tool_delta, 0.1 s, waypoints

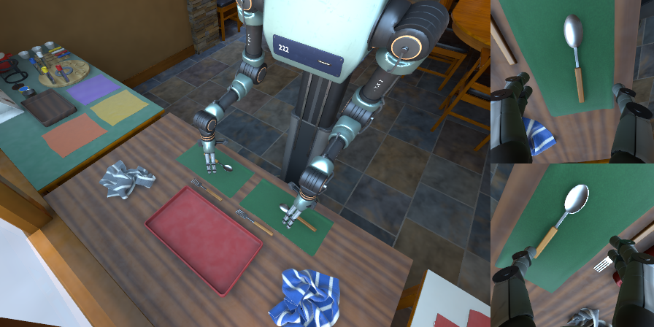R -156 875 714, 0 100 0, 9 0 -100, 113, tips 0 -66 147, 12 64 147, -12 64 147. L 216 873 438, 0 100 0, 81 0 59, 126, tips 0 72 145, 12 -72 146, -12 -71 147. Base. Camera 1724, 0 78 62, 100 0 0

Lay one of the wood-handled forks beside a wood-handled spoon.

R499515500500500472494t500503499i500495499m500496499 L501499500500500500499t500500500i500500500m500500500 B500500500
